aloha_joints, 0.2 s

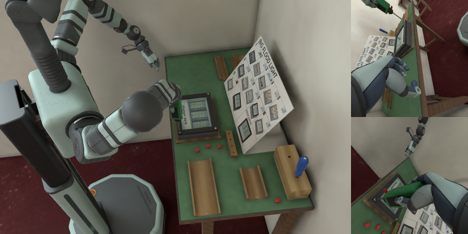R joints 154 33 30 136 11 -3 -66, 398 -86 1009, 16 -3 -99, 39 92 3, 34, tips 22 13 104, 17 61 105, 3 58 105, -11 56 101. L joints 129 42 -7 98 -25 -30 -110, 474 305 854, 20 -3 -98, -16 99 -6, 20, tips 14 -17 90, 14 -62 91, 5 -37 62, -8 -34 56. Torso joints 711. Base. Camera 104 -803 1869, 24 59 -77, 88 -46 -8
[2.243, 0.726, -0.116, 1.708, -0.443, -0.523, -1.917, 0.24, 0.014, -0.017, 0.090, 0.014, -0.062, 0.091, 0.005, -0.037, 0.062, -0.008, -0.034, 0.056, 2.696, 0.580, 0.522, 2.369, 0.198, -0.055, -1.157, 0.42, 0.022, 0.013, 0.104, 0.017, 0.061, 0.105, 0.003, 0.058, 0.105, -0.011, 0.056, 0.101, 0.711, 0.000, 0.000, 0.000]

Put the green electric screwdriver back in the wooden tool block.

[2.242, 0.726, -0.116, 1.708, -0.443, -0.523, -1.918, 0.24, 0.014, -0.018, 0.090, 0.014, -0.062, 0.091, 0.005, -0.037, 0.062, -0.008, -0.034, 0.055, 2.684, 0.601, 0.511, 2.343, 0.171, -0.129, -1.261, 0.22, 0.023, 0.068, 0.072, 0.017, 0.026, 0.089, 0.004, 0.040, 0.097, -0.011, 0.053, 0.100, 0.712, 0.000, 0.000, 0.000]
